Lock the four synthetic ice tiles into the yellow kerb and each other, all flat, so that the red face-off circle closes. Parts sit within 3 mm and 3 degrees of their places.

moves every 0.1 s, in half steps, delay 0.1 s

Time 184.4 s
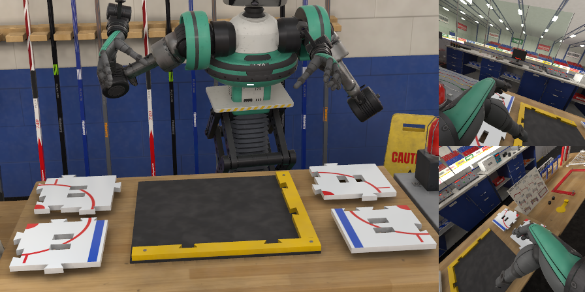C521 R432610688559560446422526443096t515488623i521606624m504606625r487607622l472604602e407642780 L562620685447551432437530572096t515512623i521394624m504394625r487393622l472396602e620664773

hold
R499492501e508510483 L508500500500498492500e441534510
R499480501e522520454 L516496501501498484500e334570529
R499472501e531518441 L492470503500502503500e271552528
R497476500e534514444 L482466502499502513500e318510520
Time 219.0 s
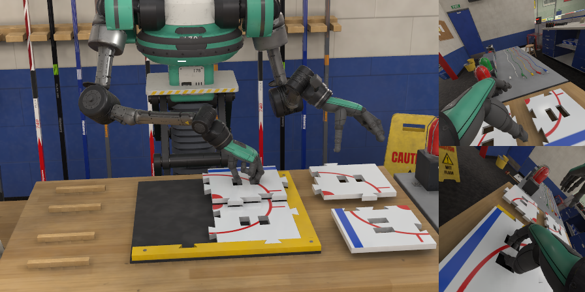C521 R514684661503600500600497510016t515532624i524563625m506563625r490542556l478542551e412634688 L588647639524587458403520487096t515512623i521394624m504394625r487393622l472396602e549646732

hold
hold
hold
R500496500501502499500
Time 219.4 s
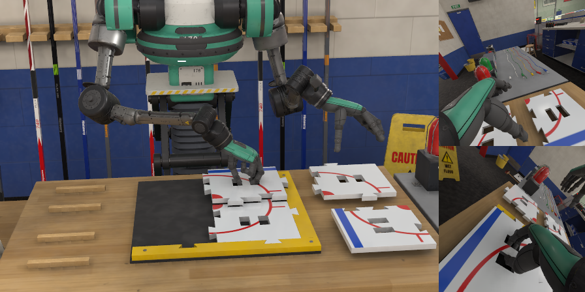C521 R514684661503600499600497510016t515532624i524563625m506563625r490542556l478542551e412634688 L588647639524587458403520487096t515512623i521394624m504394625r487393622l472396602e549646732

hold
R499500499
R499502499
R500502500t502527489i497484494r500501499
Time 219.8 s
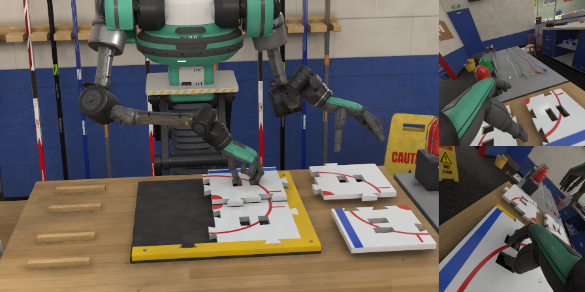C521 R514685661503600500600497509016t515532624i524563625m506563625r490542556l478542551e412635688 L587647639524587458403520487096t515512623i521394624m504394625r487393622l472396602e549646732

R501502501
Rm500487494
hold
hold
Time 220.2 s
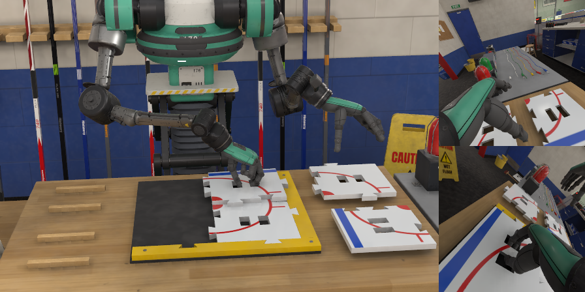C521 R515686661504600500600496509016t515532624i522563625m506563624r490543556l478542551e412635689 L587647639524587458403520487096t515512623i521394624m504394625r487393622l472396602e549646732

R499496501501500501500
hold
R500496503501498501500
hold
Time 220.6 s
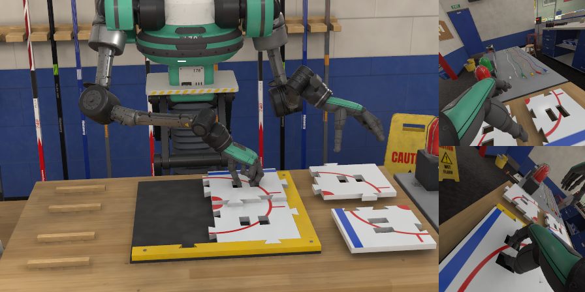C521 R514686661503600501600497509016t515532624i522563625m506563624r490543556l478542551e412635689 L588647639524587458403520487096t515512623i521394624m504394625r487393622l472396602e549646732

R500496500
hold
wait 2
R500498500
R500504500
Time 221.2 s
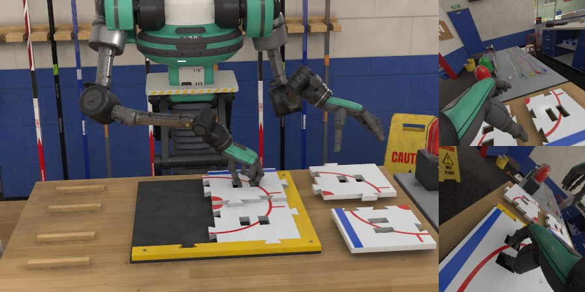C521 R514686661503600501600497510016t515532624i522563625m506563624r490543556l478542551e413635688 L588647639524587458403520487096t515512623i521394624m504394625r487393622l472396602e549646732

R499508501i499485495
R499508501500502500500
R500506500
R500504500
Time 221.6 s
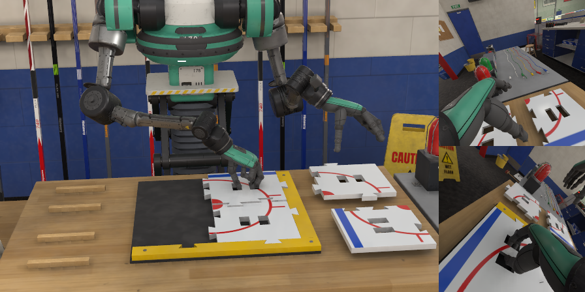C521 R514688661503600501600497509016t515532624i523563625m506563624r490543556l478542551e413635689 L588647639524587458403520487096t515512623i521394624m504394625r487393622l472396602e549646732

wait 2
R499500501t502518494i499490497m500491496
Rt500504499i500498499m500498499
Rt500499500i500501500m500501500
Rt500499500i500501500m500501500
R500500500t500499500i500502500m500502500
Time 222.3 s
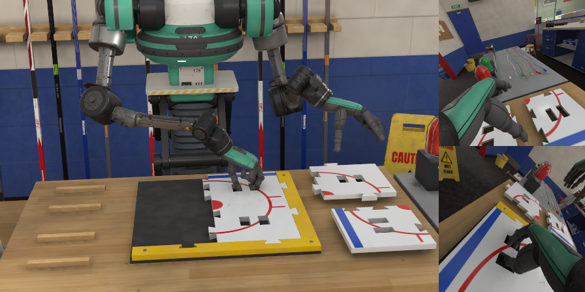C521 R514689661503600501600497509020t515530624i523564625m507564625r490543556l478542551e413635689 L588647639524587458403520487096t515512623i521394624m504394625r487393622l472396602e549646732

R500500500t500498500i500502500m500502500
Ri500502500m500502500
Ri500501500m500503500
hold
hold
R501498501
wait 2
R500498500m499501500
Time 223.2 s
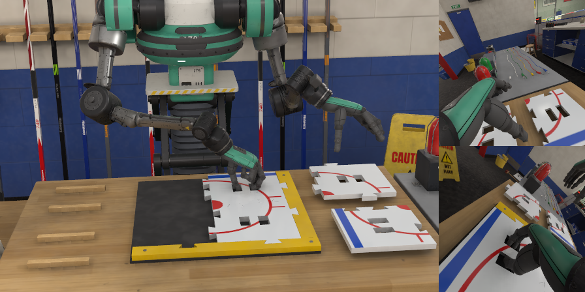C521 R515688661503600501600497509024t515528624i524567625m507568624r490543556l478542551e413635689 L587647639524587458403520487096t515512623i521394624m504394625r487393622l472396602e549646732

hold
Rt500499500m500499500r500499501l500499501
Rr500499502
Rt500499500m500499501r500499505l501498505
Ri500501500m500500501r500499504l500499504 Lr500504501
Rr500499507l501499506 Li501500500m501500500r500524499l501512505
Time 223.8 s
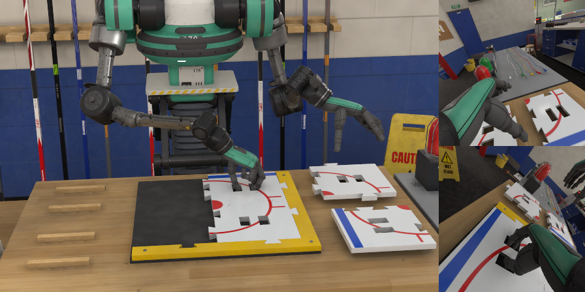C521 R515688661502600501600497509025t515527624i524567625m506567625r490542558l478541553e413635689 L587647639524587458403520487096t515512623i521394624m504394625r487393622l472396602e549646732

Li502500500m502500500r501558481l504543504
Rr500499504l501499503 Li502500500r502559455l507563480
Lr503538450l505550456
Rr500500501l500500501 Lr502511468l503522458
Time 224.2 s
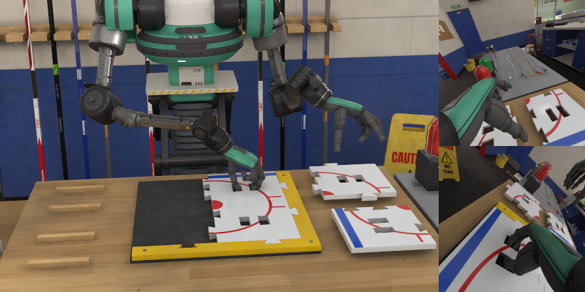C521 R515688661502600501600497509026t515527624i524568625m506568625r490540565l479539558e413635689 L587647639524587458403520487096t515512623i523395624m506394625r488450602l476440605e549646732

Ll500502477
Lr500500494l501500493
R500498500 Lt500497501i501507501m500504500r500499495l500499496
R500494500 L500502506t500491501i501513501m500509500
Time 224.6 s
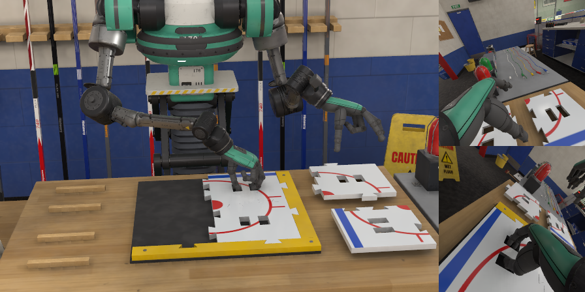C521 R515688661503600501600497509026t515527624i524568625m506568625r490540566l479539559e413635689 L587647639524587458403520487096t515512623i523394624m506394625r490461570l478462562e549646732

R500490500 L502506513t500489501i500514501m500512500
R500480500 L502512521t500489500i500512500m500512500
R499468499 L502518527501500499500t500488500i500511500m500512500
R494456497499504499500 L502522532t500488500i500511500m500512500
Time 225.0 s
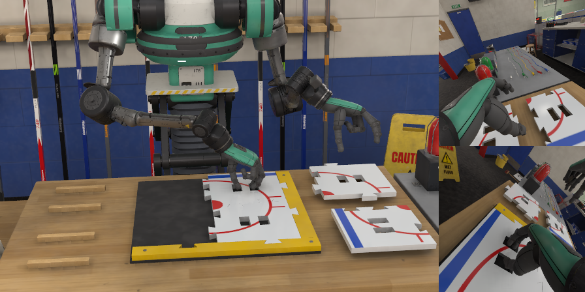C521 R515686661503600501600497509026t515527624i524568625m506568625r490540566l479539559e413635689 L588648641524587458403520487078t515501624i524410626m506406625r490460566l478461560e549647735

R483446495496510496500t500495500i500504500m500504500 L504526537501498499500t500486500i500511500m500512500
R463438487488522486500t500489500i500510500m500510500 L505528538503498497500t500488500i500512500m500512500
R446438479481532476500t500485500i500515500m500515500 L504528537503498497500t500489500i500512500m500512500
R434448473478536471500t501483500i500516500m500516500 L501528537503498497500t500490500i500506500m500511500e502496541
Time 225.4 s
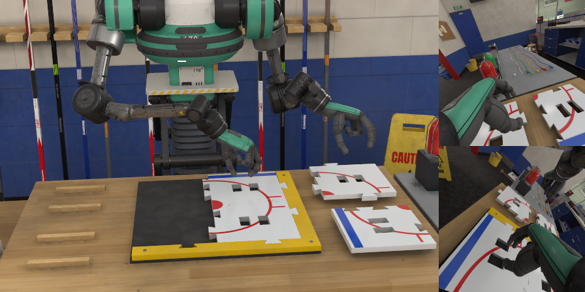C521 R511675659507600496600493500034t514522624i524572625m506572625r490540566l479539559e406634689 L589654649526587459403522486047t515485624i524425626m506421625r490460566l478461560e548647744

R429460470478538471500i500511500m500511500 L501530534503498497500t500492500i500504500m501505500
R423468465478538471500 L504532534504500498500t500497500m501504500
R417474462480540475500t500498500 L505532532504498498500m500501500
R413478458484542479500 L503530528508498500500t500493499i499505499m500505499r500500499l501500499
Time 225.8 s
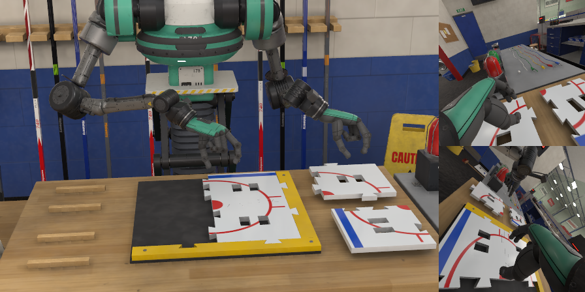C521 R496665652525594476592470476066t515506624i524587625m506587625r490540566l479539559e386634703 L589660656528588461404524486029t515476624i524432626m507431625r490460566l478461560e547646753

R410482455488542483500 L503528525513498504500t500499500i500499500m499500500r499500500l501500500
R406486451494544489500 L502524521516500507500t500499500i500499500
R403488448498544493500 L503520517516500510500m500498500r500500501
R403490448500544494500 L503518511517500511500
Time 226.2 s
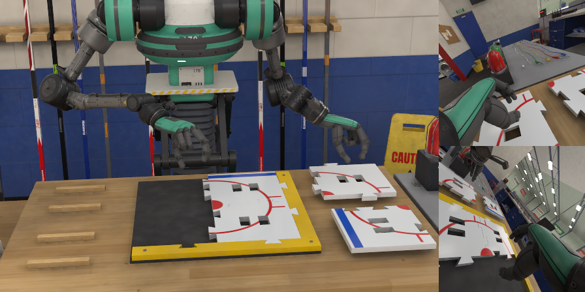C521 R477660642526588460576456453067t515506624i524588625m506588625r490540566l479539559e376633720 L590666662526591469404523487025t515473624i524433625m506433625r490460566l479461560e547646757

R401494447501544496500 L502516510519500512500
R401496447501544499500 L503514508519500512500
R401496447500544500500 L503514508517500511500
R400498446499544501500 L503516508517500511500e512500481
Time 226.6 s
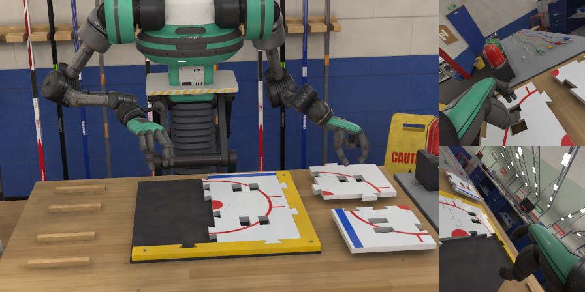C521 R456658631515587454556454431067t515506624i524588625m506588625r490540566l479539559e376634730 L590670665518597481402516489026t515474624i524433625m506432625r490460566l479461560e547646754

R397500446499542501500 L503516508517498511500
R397500446497540500500 L504518507519498512500
R396500444497538497500 L503520506517500511500
R397500446498534493500 L502520504513500510500
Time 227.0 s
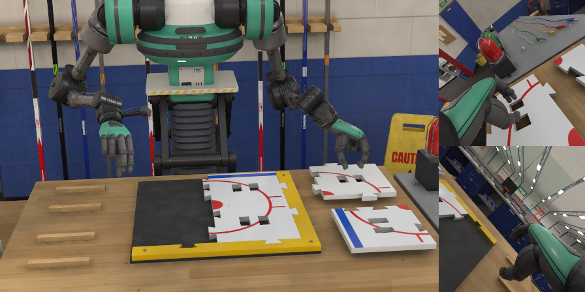C521 R434657619501587450533453418067t515506624i524588625m506588625r490540566l479539559e380637734 L591674668510599495401509490026t515474624i524433625m506432625r490460566l479461560e549646750

R404500450498528493500 L500520506507500507500
R420498459498520493500 L500516503
R438498469498512496500 L500512503503500500500
R460498478 L500506500
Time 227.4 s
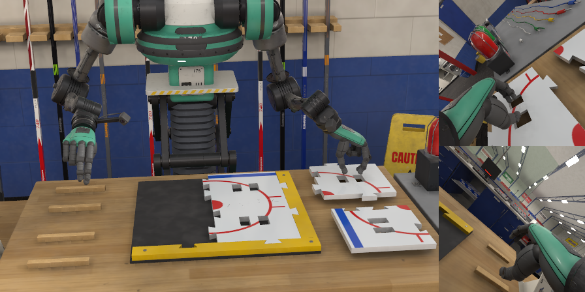C521 R413657608496586450513451414067t515506624i524588625m506588625r490540566l479539559e381638732 L591679669505600501401505490026t515474624i524433625m506432625r490460566l479461560e549647748

R476498488500502500500 L500504500500500500500
R489498495
hold
hold
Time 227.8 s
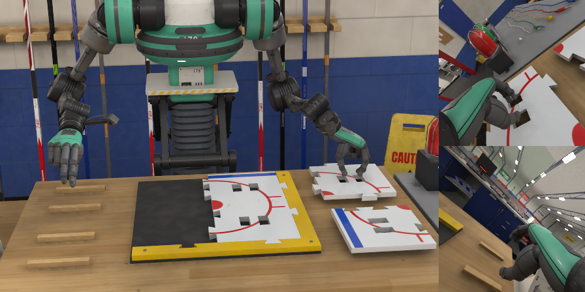C521 R407657605495586450511450414067t515506624i524588625m506588625r490540566l479539559e379636730 L591680669505600502401505490026t515474624i524433625m506432625r490460566l479461560e549647748

hold
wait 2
R503502500
hold
hold
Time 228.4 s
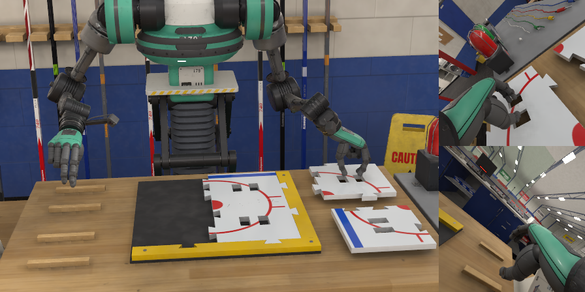C521 R407657605495586450511450414067t515506624i524588625m506588625r490540566l479539559e379636730 L591680669505600502401505490026t515474624i524433625m506432625r490460566l479461560e549647748

R500500500 L500506503499502499500
L499514507498504496500
L499520507
L500520503
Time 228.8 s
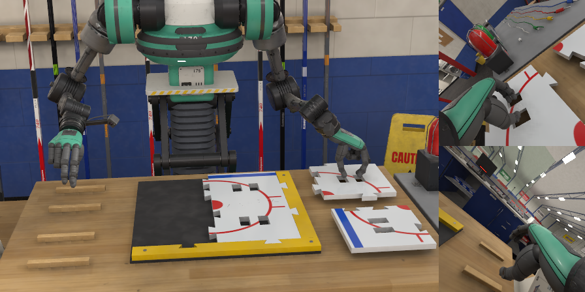C521 R407657605495586450511450414067t515506624i524588625m506588625r490540566l479539559e379636730 L591682670506600501401506492026t515474624i524433625m506432625r490460566l479461560e548646750

L500518500
L500514500t500498500i500502500m500502500
L500510500t500496499r500500499
L500506500t501486496i499507498m500506498r500500497l500500498
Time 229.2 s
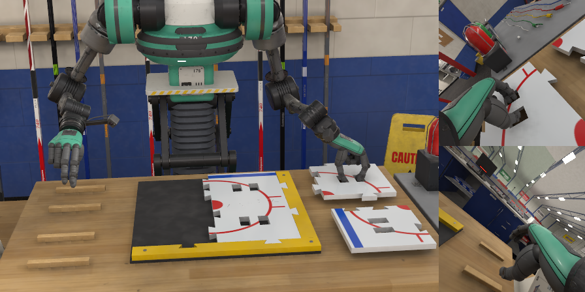C521 R407657605495586450511450414067t515506624i524588625m506588625r490540566l479539559e379637730 L591685670507600501401507492025t515473624i524433625m506433625r490460566l479461560e548647751

Lt500498500i500502500m500501500r500500499l500500499
Lt501493498i500504499m500502499r500500499l500500499
Lt501486496i499507498m500506498r500499498l500499498
Lt503476491i498512496m499511496r500500497l501500497
Lt503474489i498514495m499512495r500500497l501499497
Lt503473489i498515495m499512495r500500497l501499498
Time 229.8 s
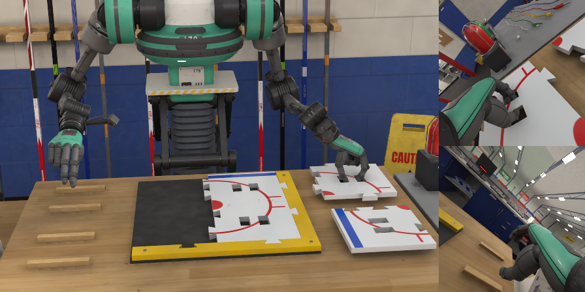C521 R407657605495586450511450414067t515506624i524588625m506588625r490540566l479539559e379637730 L591686670506600501401507492017t515468623i523436625m506436624r490459563l479460557e548647751

L500498500r500500497l500500498
L500494500l500500498
L500488500r500499497l500500498
L500478500
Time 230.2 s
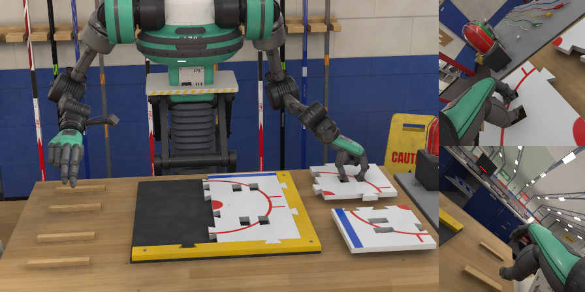C521 R407657605495586450511450414067t515506624i524588625m506588625r490540566l479539559e379637730 L591686670506600501401506492016t515468623i523436625m506436624r490460559l479460554e548647751

L500472500m500512495l500499498
L500470500r499499498
L500466500e510496498
L499470501e511496500
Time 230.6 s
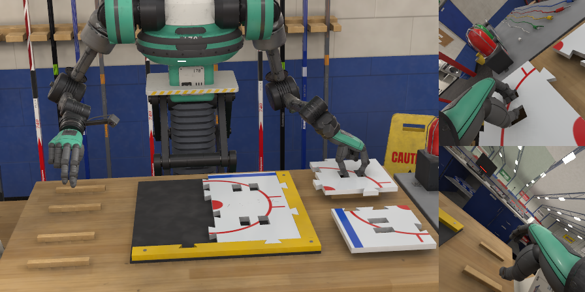C521 R407657605495586450511450414067t515506624i524588625m506588625r490540566l479539559e379637730 L591682670506600501401506492016t515468623i523437625m506436624r490459557l478459552e548647750

L500478500
hold
hold
hold
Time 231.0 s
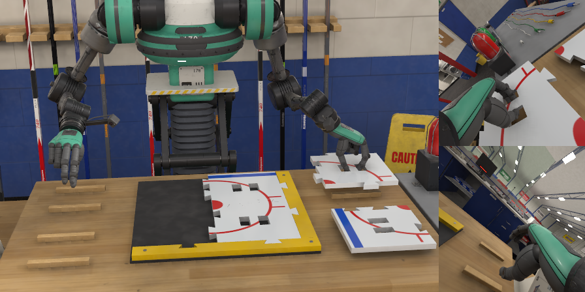C521 R407657605495586450511450414067t515506624i524588625m506588625r490540566l479539559e379636730 L591678670506600501401506492016t515468623i523437625m506436624r490458556l478459551e550646750

L489494492
L474490481500502500500
L457488464500510500500
L445486447500522500500
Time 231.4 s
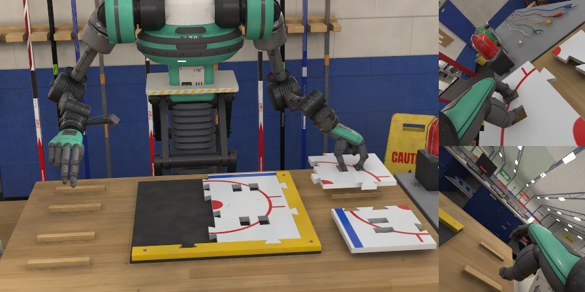C521 R407657605495586450511450414067t515506624i524588625m506588625r490540566l479539559e379636730 L588677668506600501400506493016t515468623i523437625m506436624r490458556l478459551e549646748

L436488433500534500500
L432490424500542500500
L433490419500546500500
L436492419500548500500e512496459
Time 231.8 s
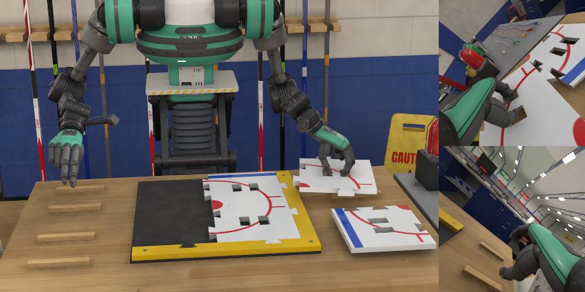C521 R407657605495586450511450414067t515506624i524588625m506588625r490540566l479539559e379636730 L575676654506600500401506516016t515468623i523437625m506436624r490458556l478459551e548647741

L436494419499548501500e513494457
L437494421499550501500
L436494422500550500500
L435494426500550500500
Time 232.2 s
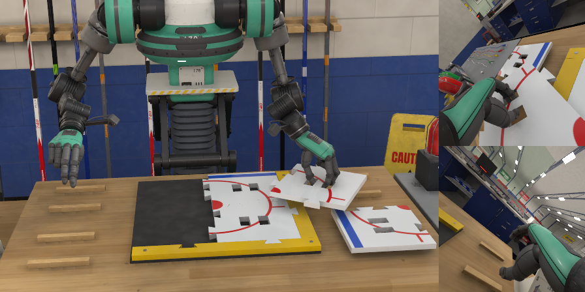C521 R407657605495586450511450414067t515506624i524588625m506588625r490540566l479539559e379636730 L561675637506600499413506549016t515468623i523437625m506436624r490458556l478459551e550646732

L435494429500552503500
L435494432500552503500
L434494439499554501500
L431494445499554501500
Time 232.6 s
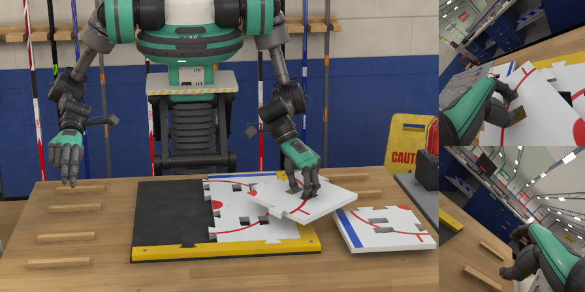C521 R407657605495586450511450414067t515506624i524588625m506588625r490540566l479539559e379636730 L547675621505600498438504578016t515468623i523437625m506436624r490458556l478459551e551644722

L431494451499556501500
L430494458499556501500
L429494468500556503500
L427494475500556503500e512484470
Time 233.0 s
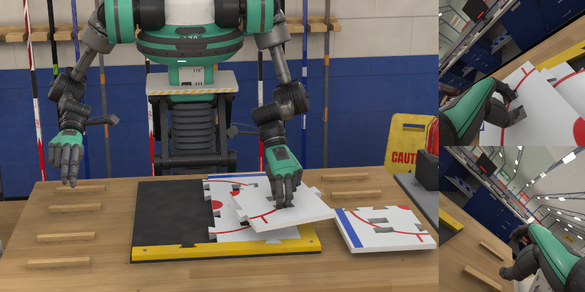C521 R407657605495586450511450414067t515506624i524588625m506588625r490540566l479539559e379636730 L532675610504600497474504597016t515468623i523437625m506436624r490458556l478459551e551641714

L429494482500558503500
L429494490500558503500
L426492496499558501500
L426492502499558501500
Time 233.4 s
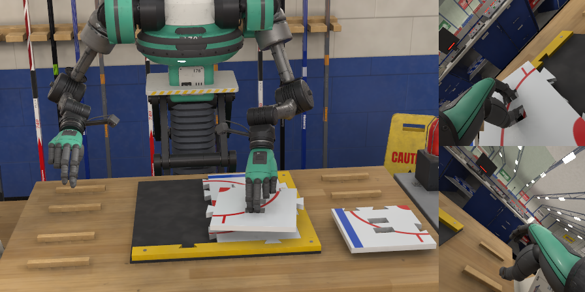C521 R407657605495586450511450414067t515506624i524588625m506588625r490540566l479539559e379636730 L517675606502600498517502599016t515468623i523437625m506436624r490458556l478459551e553638708

L425494506500558503500
L425494512502558504500
L427494513500558503500
L427494513500558503500
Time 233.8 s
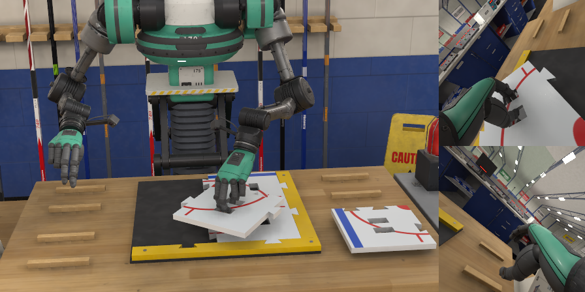C521 R407657605495586450511450414067t515506624i524588625m506588625r490540566l479539559e379636730 L501675607500600498557502582016t515468623i523437625m506436624r490458556l478459551e552635701

L425496514501556501500
L427496513501556501500
L429500510501556501500
L432504504500554503500
